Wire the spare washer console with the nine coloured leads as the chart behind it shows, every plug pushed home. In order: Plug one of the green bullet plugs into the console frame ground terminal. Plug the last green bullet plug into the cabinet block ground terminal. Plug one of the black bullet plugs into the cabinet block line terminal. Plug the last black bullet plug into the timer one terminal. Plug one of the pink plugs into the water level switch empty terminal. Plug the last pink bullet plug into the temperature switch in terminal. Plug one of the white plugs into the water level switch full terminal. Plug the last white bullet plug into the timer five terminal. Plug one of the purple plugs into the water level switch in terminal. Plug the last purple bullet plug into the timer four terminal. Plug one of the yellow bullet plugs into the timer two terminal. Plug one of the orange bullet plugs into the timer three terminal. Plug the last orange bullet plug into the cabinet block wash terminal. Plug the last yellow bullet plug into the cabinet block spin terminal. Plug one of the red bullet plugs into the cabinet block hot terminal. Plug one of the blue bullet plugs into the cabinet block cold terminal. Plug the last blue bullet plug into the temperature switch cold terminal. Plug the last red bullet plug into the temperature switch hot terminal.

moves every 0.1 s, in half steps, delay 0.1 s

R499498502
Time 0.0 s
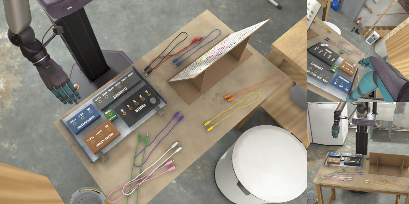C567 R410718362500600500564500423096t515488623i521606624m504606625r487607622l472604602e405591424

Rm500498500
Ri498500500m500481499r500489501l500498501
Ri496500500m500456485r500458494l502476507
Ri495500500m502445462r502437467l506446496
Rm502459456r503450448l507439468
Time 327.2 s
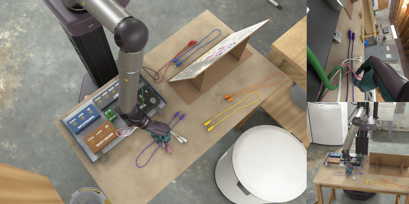C567 R496786325513581442599493514001t513534623i516556626m507544564r490541557l478541552e474661374

hold
R497500500
R497498500500500500500r500502499
hold
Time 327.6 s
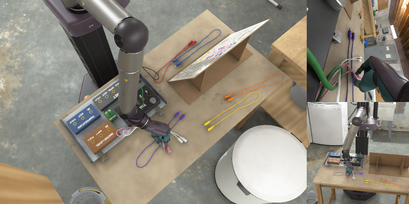C567 R496785325514580442599493514002t513534623i516556626m507545563r490542556l478541551e474661374

hold
hold
hold
Rt502506499i501493498m500500501r500499501
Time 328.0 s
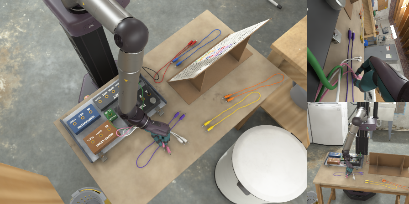C567 R496785325514581442599493514002t514534624i516555625m507545563r490543556l478541551e474661374

R499500502t502501500i500500499m500499505r500498504l501498502
Rt501497501i499507500m500499509r500497508l500499505
Rt501496501i499509500m500499506r500499505l501498507
Rt502495501i499509500r500500503l500499505
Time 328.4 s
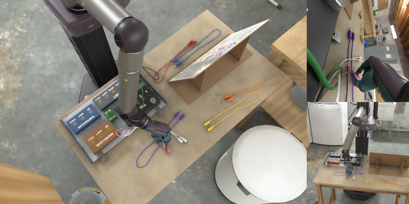C567 R496785325514581442599493514004t514533624i516559625m507544569r490540561l478540555e474661374

Rt502494500i499505500m500500502r500500502l500499504
Ri499501500r500499503l500500502
Rt502495500i500499500m500500502r500500502
R497494500t502496501i500499500m500500502r500500502
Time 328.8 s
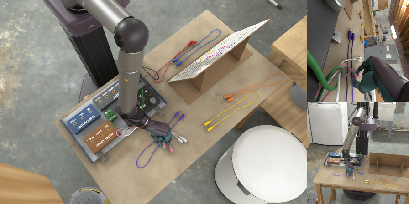C567 R496785325514581442599493514010t514530624i515565625m507544572r490540565l478539560e474661374

R497484500500502503500
R497470500499502504500t503497501
R496454499499500504500t501500500
R493446500500500507500t499502500
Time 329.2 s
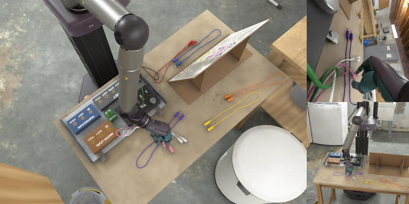C567 R495782325512581442599495513013t516526625i515565625m507543574r490540566l478539560e475659375

R491442499500500510500
R492448501t499502500
R493456500500502507500
R493470500
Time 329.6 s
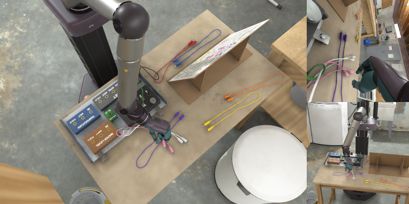C567 R494773325508581442599499513011t515528624i515565625m507543574r490540566l478539560e476649378

hold
hold
hold
R499502502t500501500i500499500
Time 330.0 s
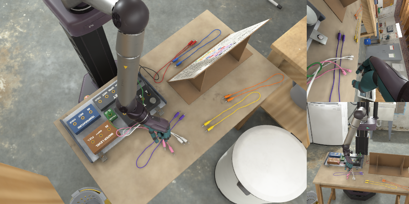C567 R494771324507581442599501513011t515529624i515565625m507543574r490540566l478539560e476645379

R504514498500502497500t500502499i500498499
R508530496499506494500t500507498i501493498m500500498r500500498l501500498
R509544494500510490500t500501500i500499500m499500501r500500499l501500500
R506550495500512490500t500504500i500497500m499500500r500500499l500500499
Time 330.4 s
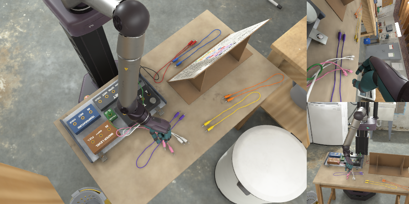C567 R495774324507581442599499511005t515533623i516561624m507543573r490540565l479539559e476648378

R504552498t500505499i500495499m500500497r500500497l500500497
R500548500t500501501i500499501m500500501r500500501l500500501
R499542502t500501500i500499500m500500501r500500501l500500501
R497532500t500502500i500499500m500500501r500500501l500500501
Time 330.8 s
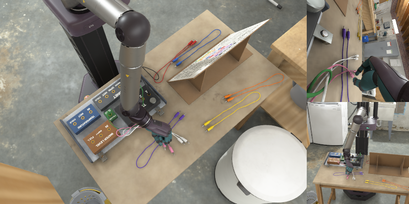C567 R495782323507581442600496506001t515535624i516559625m506543573r490540564l479539558e476656376

R499520502t500500499i500500499
Rt500493500i500506500m500500501r500500501
Rt500489501i499510501l500500501
R497502500t501489501i499510501
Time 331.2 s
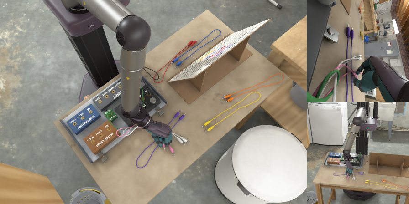C567 R496786323507581441600495507004t514534623i516562624m506543574r490540565l479539559e476660375

Rt501489502i499506501
Rt502491501i500502500
Rt503492501
Rt504493501
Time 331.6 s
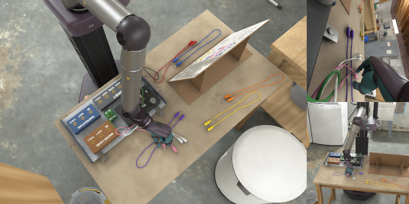C567 R496786323507581441600496507016t513526624i515569625m506543574r490540566l478539560e476660376

R497506500t504494501
R497508500t503501501i499495500
R494510501t503503501i500496500
Rt503504501i500495500
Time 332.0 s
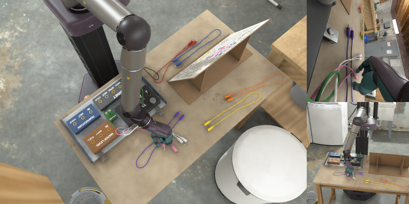C567 R496786324507580441600496507016t512525624i515567625m506543574r490540566l478539560e476661376

Rt503504500i501494500
Rt504506500
Rt503506500i501493500
Rt503506500i501492499
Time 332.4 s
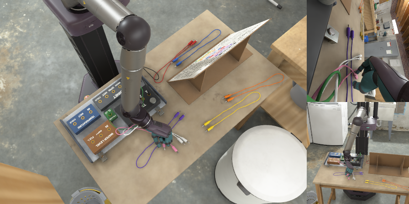C567 R496786323508580441600495507011t512528624i515565626m506543574r490540566l478539560e476661376

Rt503506500i501491499
Rt503506500i501490499
Rt503506500
R493510500t503506500i502489499
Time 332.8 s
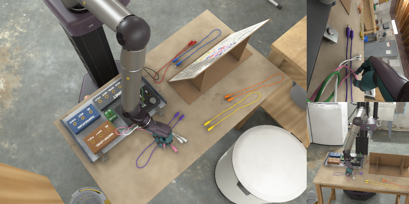C567 R496786323509580441600495507005t513533625i515562627m506543574r490540566l478539560e476661375

Rt502506500
Rt502507500
Rt503504499i502489498
Rt503507497i502485496m500500498r500500498l501500499
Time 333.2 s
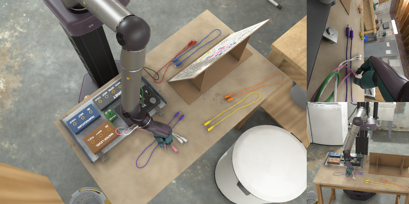C567 R496786323508580441600495507000t512537625i515560628m506543574r490540566l478539560e476661375

Rt504510496i503483495m500500497r500500497l501500497
Rm500500497
Rm500500497r500500497l501500497
Ri502487496m500500497r500500497l501501497
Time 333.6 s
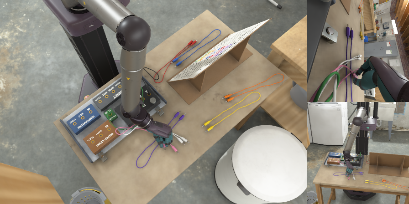C567 R496786323508580441600495507000t512536625i516556627m506543571r490540563l479539557e476661375

hold
Ri502488496m500500497r500500497l500500498
Rm500500497l500500498
Rm500500497r500501497l500500498
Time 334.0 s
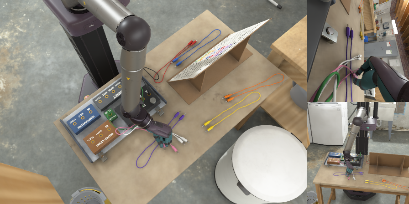C567 R496786323508580441600495507000t512536625i516556627m506543568r490540560l479540554e476661375

R493500500
R497484500m500501497l500501499
R500470490502502501500r499501499
R502458472500504503500t503511497i501492497
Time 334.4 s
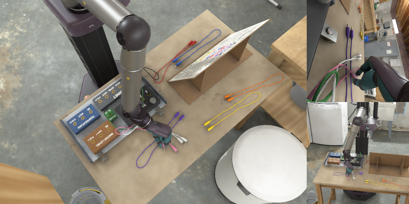C567 R496785323507581441600496506001t513533625i516554626m506544564r491541557l479540552e476660375

R500464448500506503500t503509498i501495499m500500501r499501500
R497476422501510506500m500500503r500501502l500500501
R494490405501512506500r500500502l500500502
R491494398500510503500m500500503r500500502
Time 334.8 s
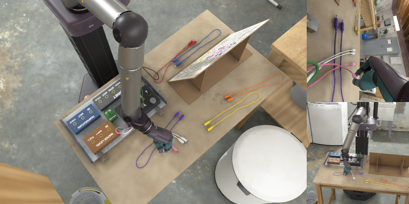C567 R496780314503581442600498502002t515533625i516555627m506544565r490542558l478541552e474656375

R489498404501508498500
R489498416501504496500
R490500431t501511497i501493498
R491504450500500497500t501509497i501494498
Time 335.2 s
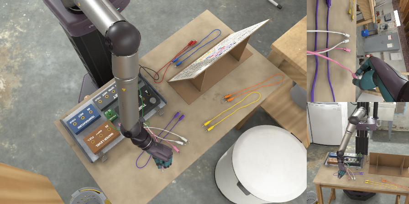C567 R495780298501582442600497498002t515533625i516555627m506544567r490542560l478541554e469659370

R496504468l501499501
R496504485500500497500r500500501
hold
hold
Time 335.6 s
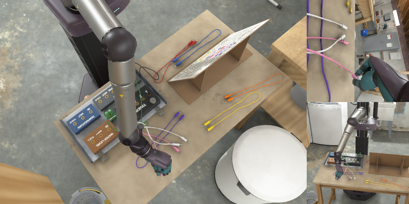C567 R494781292502582442600496498002t514532625i517554626m506544567r490542560l479540555e465663368

hold
hold
R499510502
R499520502
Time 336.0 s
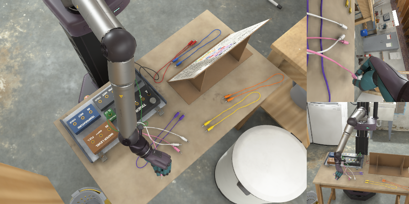C567 R494781292502581442600496498002t514532625i517554626m506544567r490542561l479540555e465664367

R499526502
R499524502t501508498i500496499
Rt500503500i500499500
Rt500499500i500501500
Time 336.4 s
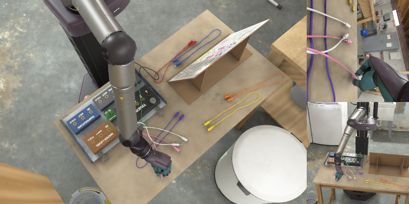C567 R494785292502582442600496498002t514532625i516554626m506544567r490542561l479540555e465667367

Rt500497500i500503500
Rt500495499i499505500
Rt501492499i498517500m500499503r500500502l500500502
Ri497519500m500499505l500500503
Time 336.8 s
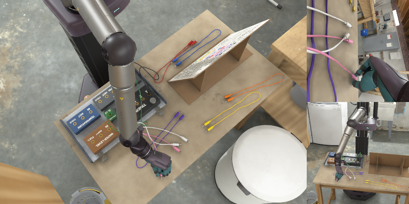C567 R494785292502581442600496498007t514528625i516555627m506544568r490542561l479540555e464668367

Rt501500500i499508498m500500505r500500502
Rt500505500i500499499m500500502r500500502l500500502
Rm500500502r500500502
Rl500500501
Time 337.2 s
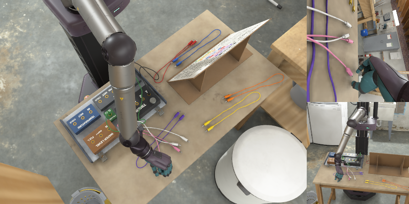C567 R494785292502581442600496498014t515526625i515567626m506543573r490542564l478540558e464668367

Rr500499501
Rr500499501l501499501
hold
Rr500499501
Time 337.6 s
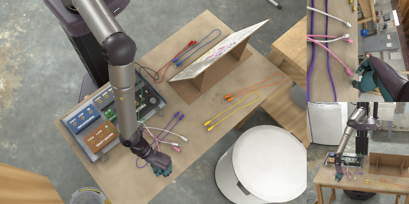C567 R494785292502581442600496498011t515528625i515565626m506543574r490541565l479539559e464668367

hold
hold
hold
hold
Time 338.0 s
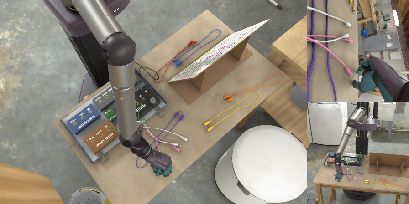C567 R494785292502581442600496498011t515528625i515565626m506543574r490540566l479539560e464668367

hold
hold
hold
hold
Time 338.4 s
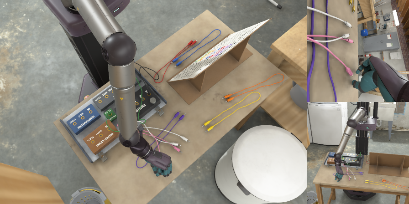C567 R494785292502581442600496498011t515528625i515565626m506543574r490540566l479539560e464668367

R498488506
R499472512
R500452517
R499436522499502502500
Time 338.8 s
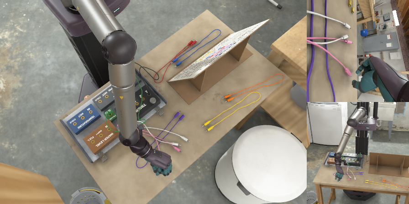C567 R494783293503581442600496498011t515528625i515565626m506543574r490540566l479539560e465666367

R499418519497506505500
R500402517495512507500
R500388514494516508500
R500390517495516507500e527400551
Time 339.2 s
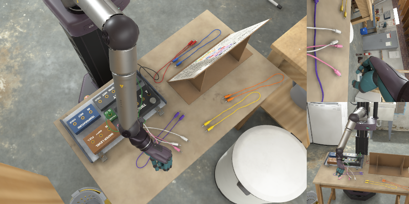C567 R494769296498580440600498494011t515528625i515565626m506543574r490540566l479539560e468653371

R496440527497514505500
R493502537498512503500
R493550534
R494564525
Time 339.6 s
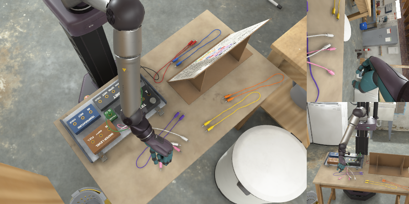C567 R493761301491579439599500486011t515528625i515565626m506543574r490540566l479539560e473642378

R495560514498502499500
R497546508
R498526503
R499512502500500500500
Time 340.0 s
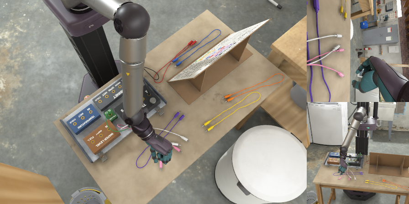C567 R493770303491579439599500485011t515528625i515565626m506543574r490540566l479539560e476650378

hold
hold
hold
R499516504487508498500
R500534507475516497500
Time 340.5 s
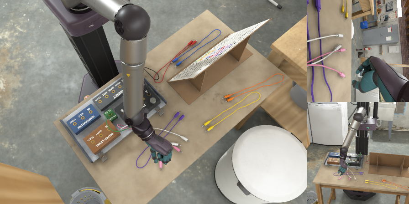C567 R493771303491579439599500485011t515528625i515565626m506543574r490540566l479539560e476651377

R502548511464520499500
R501550508461522499500
R498544506470516501500
R496536502
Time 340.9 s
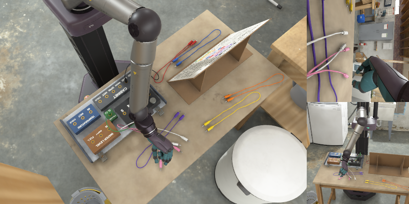C567 R493778303485568428597496476011t515528625i515565626m506543574r490540566l479539560e485663384

R496526499
R497520500
hold
hold
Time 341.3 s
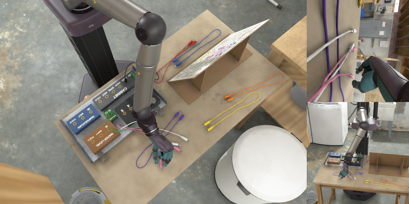C567 R493783303482563424596494472011t515528625i515565626m506543574r490540566l479539560e487671387

hold
hold
R497502500
R497504500500498500500
R497512500
